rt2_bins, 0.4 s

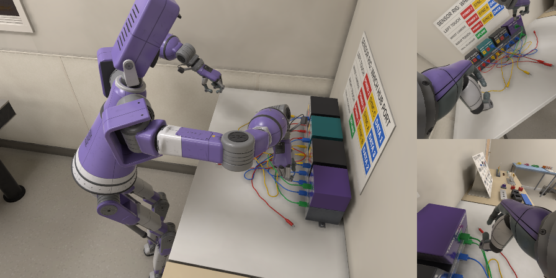R 534 -352 170, 32 -27 -91, -64 -77 1, 12, tips 17 28 107, 17 66 108, 7 43 73, -10 40 66. L 428 188 189, 14 -12 -98, -77 60 -19, 7, tips 17 -31 106, 18 -63 108, 6 -43 74, -10 -40 66. Base. Camera 49 -946 1041, 21 69 -69, 95 -31 -3

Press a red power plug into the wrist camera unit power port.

0 127 130 129 128 128 140 223 128 128 128 128 128 128 128 128 128 128 128 128 128 128 128 128 128 128 236 128 128 128 128 128 128 128 128 128 128 128 128 128 128 128
